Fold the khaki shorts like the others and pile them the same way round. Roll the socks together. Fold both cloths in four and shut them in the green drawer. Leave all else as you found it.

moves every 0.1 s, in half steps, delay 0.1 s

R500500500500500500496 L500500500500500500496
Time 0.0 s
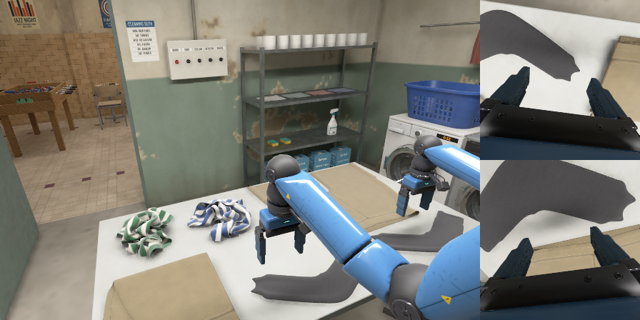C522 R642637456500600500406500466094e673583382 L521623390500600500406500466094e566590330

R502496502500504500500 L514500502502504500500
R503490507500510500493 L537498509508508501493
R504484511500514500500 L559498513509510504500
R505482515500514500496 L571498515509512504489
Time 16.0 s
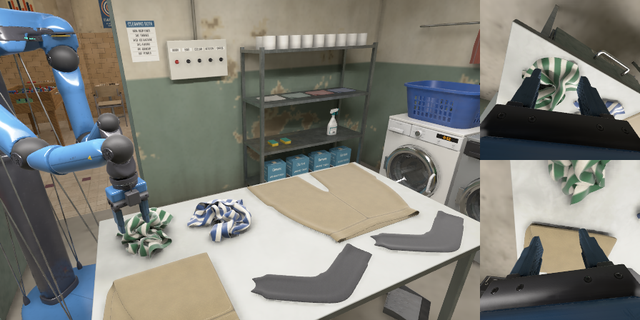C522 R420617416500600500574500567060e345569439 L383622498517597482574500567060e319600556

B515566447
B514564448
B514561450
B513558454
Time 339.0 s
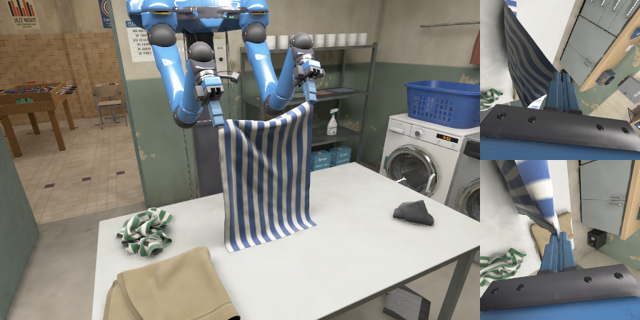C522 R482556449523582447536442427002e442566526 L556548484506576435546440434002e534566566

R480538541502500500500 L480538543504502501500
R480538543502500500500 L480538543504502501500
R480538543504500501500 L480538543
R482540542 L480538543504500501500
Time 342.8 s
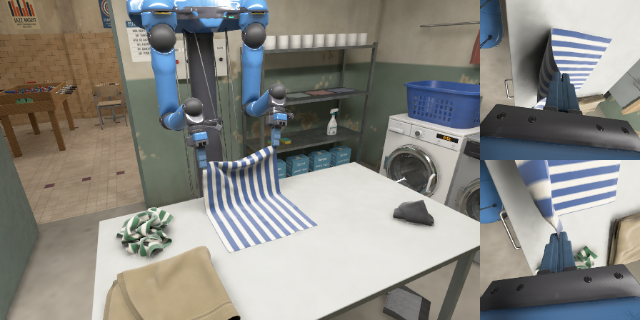C522 R459611499513595471541468415002e410583580 L533604534493591458546466418002e509582628

R525502452506500501500 L529504442508502499500
R525502450506500501500 L529504440506502499500
R525500452506502503500 L529504442506500499500
R525500454506502503500 L528504444506502499500
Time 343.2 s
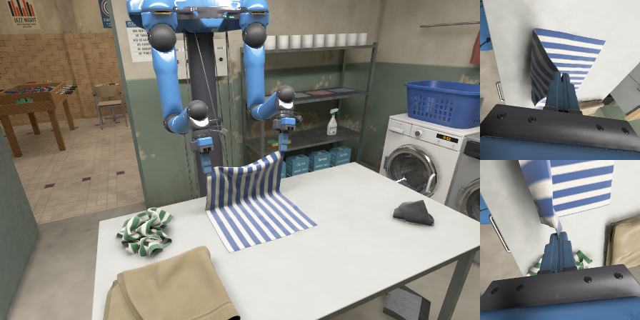C522 R465612488511596475541473413002e418583568 L540605521493593464545470416002e516583612

R525502454506500501500 L528506446506502499500
R522504455508500501500 L528510446508502499500
R522510455508500503500 L526516444510502502500
R523514453508500503500 L527520442510502502500
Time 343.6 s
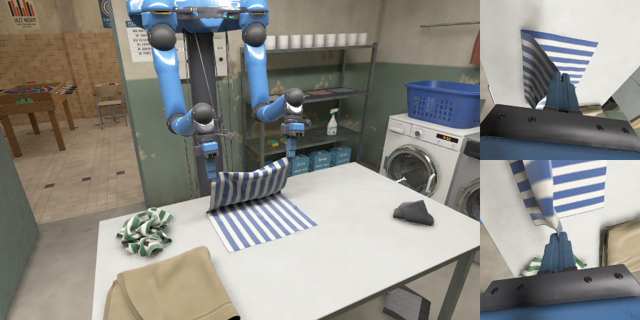C522 R470612477509598480541478411002e425581555 L546607509492595470544476413002e522581597

R523516453508502503500 L529524442508500499500
R522518455508502503500 L528526444508500499500
R520518459508500503500 L525526450510502502500
R519516463508500503500 L522522455510502502500
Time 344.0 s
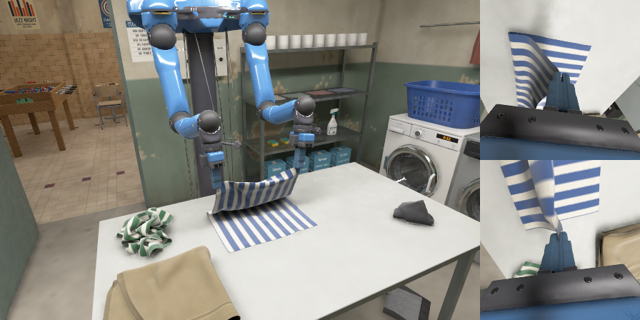C522 R475617467506599487541485410002e432577544 L552613496491597477543483411002e528576583

R515514470506502503500 L518518465508502499500
R510510479506502503500 L513514474508502499500
R504504489 L504506487
L501500496
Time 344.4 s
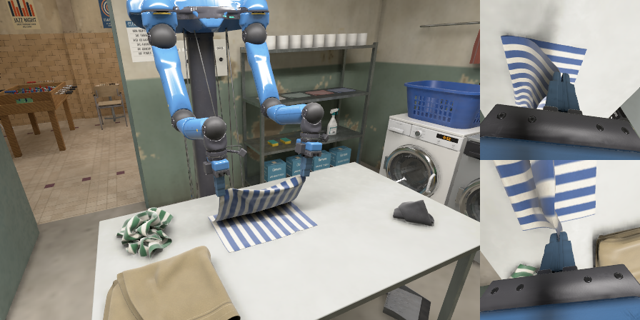C522 R478620461503600492540491409002e437573535 L556617488490598484542490410002e532570572

L500498502
hold
hold
hold
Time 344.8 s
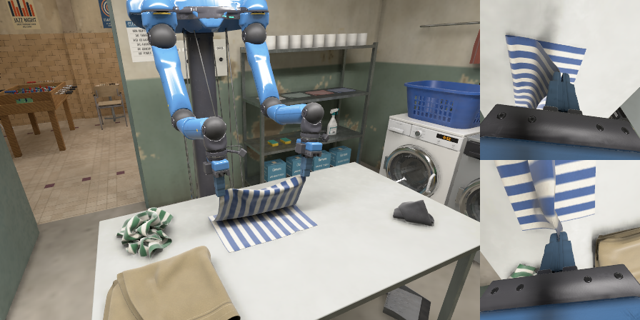C522 R478620461504600491540491409002e437572535 L556617488490598484542489410002e532570571

hold
R500504500 L500504500
R500514502e500514498 L500514502e500516500
R500528502e500532498 L500530502e500532500
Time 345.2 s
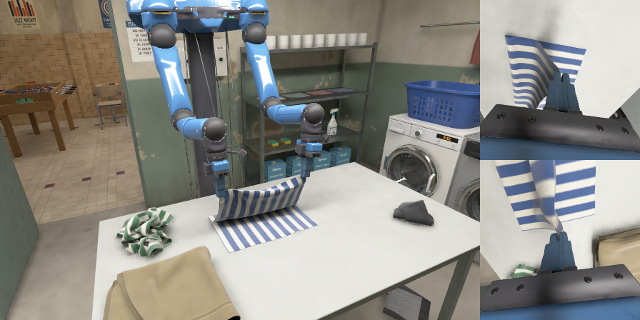C522 R478621461504600491540491409002e437572535 L556618488490598484542489410002e532570571

R500542500e500540498 L500542500e500540500
R500552500e500540500 L500550498e500540500
R500546500e500540500 L500546500e500540500
R500538500e500540498 L500538502e500540500
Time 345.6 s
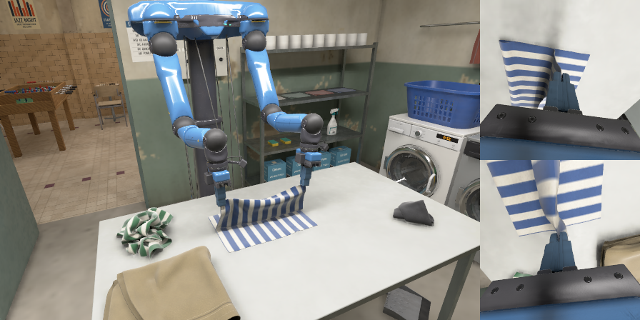C522 R478631461503600492540491409002e437580535 L556628488490598484542489410002e532578571

R500538500e500540498 L500538502e500540500
R500536502e500540498 L500538502e500540498
R500538502e500540498 L500540500e500540498
R500540500e500540498 L500538500e500540498
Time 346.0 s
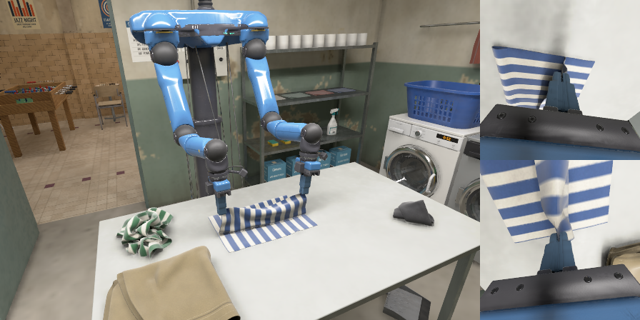C522 R478639461504600491540491409002e437589535 L556637488490598484542489410002e532587571

R500538500e500540498 L500538500e500540500
R500530500e500538498 L500530500e500540498
R500516500e500528498 L498516500e500528498
hold
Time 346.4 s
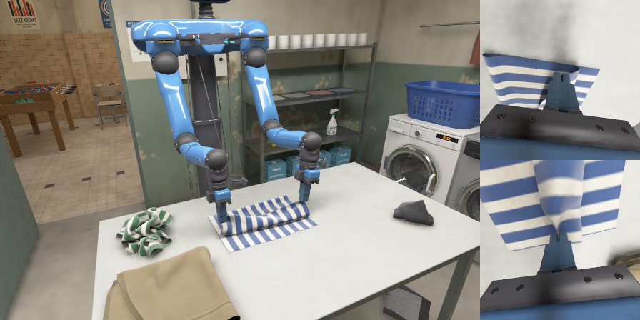C522 R478647461504600492540491409002e437598535 L556644488490598484542490410002e532596571

hold
R498500502502500500500 L500500502
hold
hold
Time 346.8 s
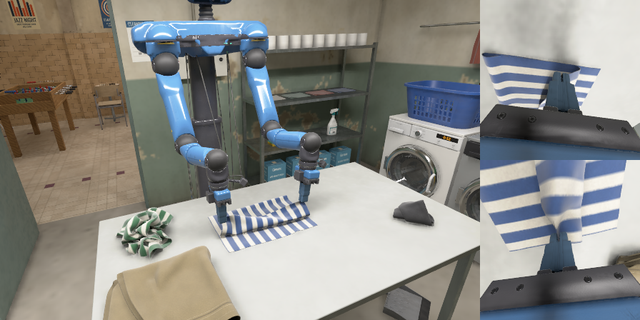C522 R478647461503600492540491409002e437599534 L556644488490598484542489410002e532597571

R502502498 L502502498
R506506491502500500500 L506506491502500500500
R509508483 L509510481504500499500
R512510476504500503500 L513514472504500499500
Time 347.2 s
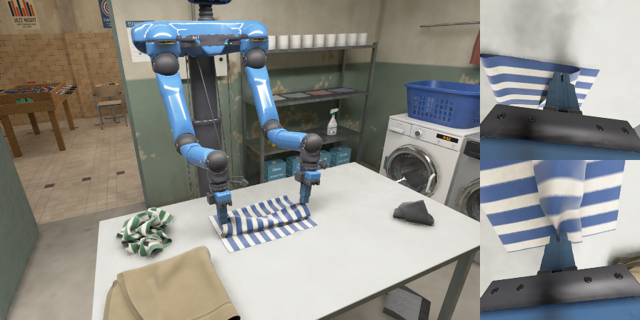C522 R479648459503600493540492409002e438599533 L557645487490598485542490410002e533596570

R516512468506500503500 L516518466504500499500
R517514464 L519520463504500499500
R516514466504500501500 L519520463504500499500
R518512469504500501500 L518518467504500499500
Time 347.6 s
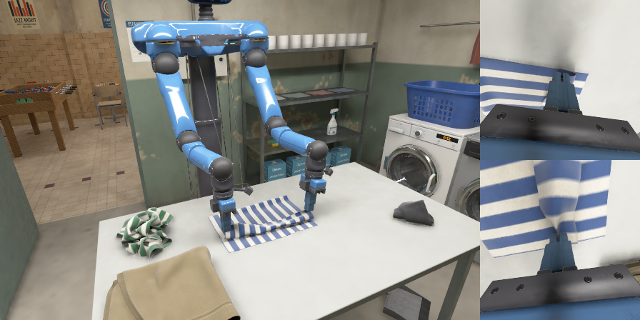C522 R483651452502600496540496409002e442593525 L560650479491599489542494409002e536590561

R515510470504500501500 L517516471504500499500
R512510476 L515512474504502499500
R509506481502498502500 L509508481
L504504491502500498500
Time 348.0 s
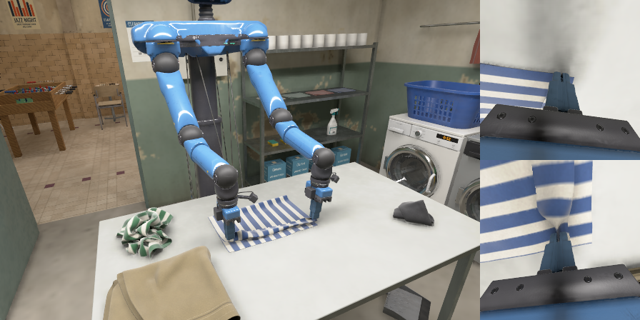C522 R486654446501600499541499409002e446585517 L564653472491599492541497409002e540578551

R502498498502500500500
hold
hold
hold
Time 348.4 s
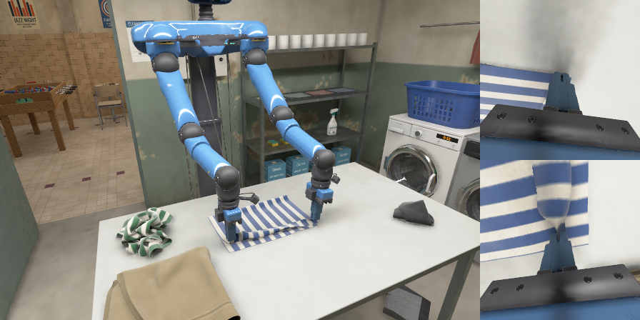C522 R486654445500600500541500409002e448582514 L564653472492599493541497409002e541575548

hold
R501500496 L502504500
R503498494500500500511 L502506498500500500511
R503496494
R503496494500500500527 L500500500500500500524
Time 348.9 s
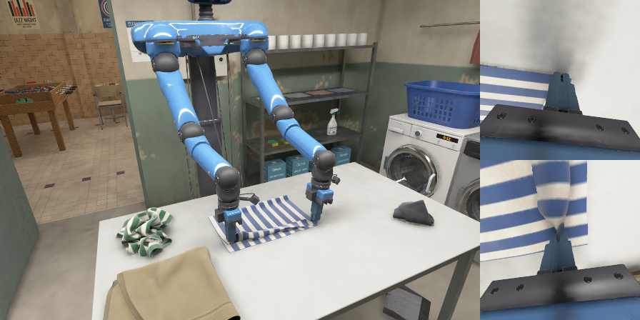C522 R486654445500600500541500409002e448581513 L564654472492599493541497409002e541574547

R501494496 L500498500
R500490498498500500513 L500496500500500500531
R500488498 L500492500
R502484498500500500507 L498488502500500500509
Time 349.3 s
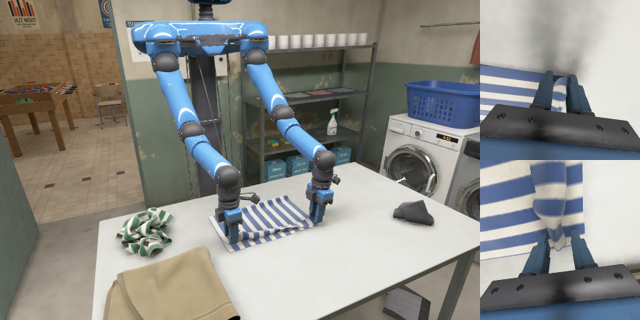C522 R487652444500600500541500409039e448580513 L564654471492599493541497409032e541573547

R500476498 L498480502
R500470500500500500503 L495472503500498500504
R500466502500494500500 L495466503498492500500
R498464502498486500500 L493462503498486500500
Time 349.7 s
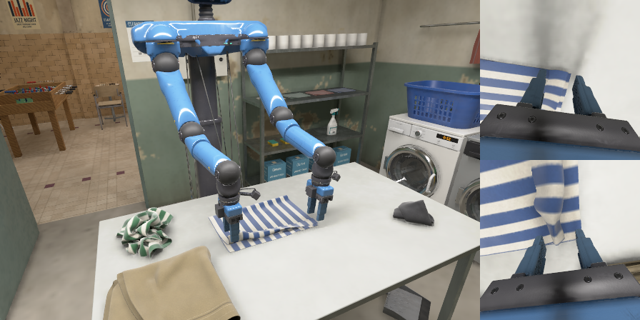C522 R487647443500600500541500409049e448580513 L564650472492599493542497409045e540576549

R495460505496476499500 L487458506498478500500
R490456512496470499500 L481450507496470499504
R487454516496468499500 L476448508494468499500
R487458516496468499500 L474450510496468499500
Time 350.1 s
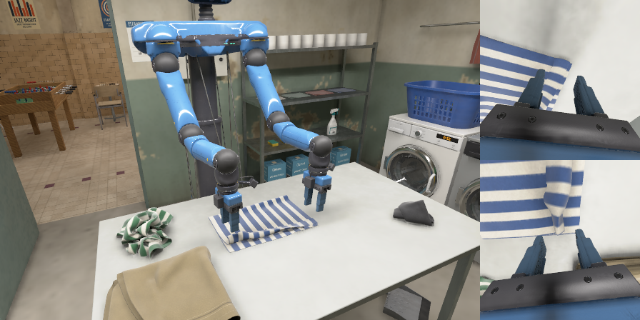C522 R486638444501600497556497417049e447584516 L561640473494599489556494418049e537583554

R490466512496468499500 L478458510496468497500
R492474511496472499500 L484468507496470497500
R495486505498482500500 L491482503498482500500
R500496502
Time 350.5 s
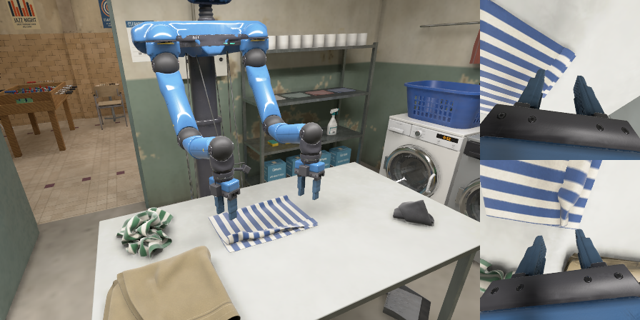C522 R484630447503600494574494433049e444588520 L557631475499599484574490434049e533588558

R502500498500500500500
hold
R500498502500502500488 L498498500502498500489
R500498510502512500500 L491496496504490501500
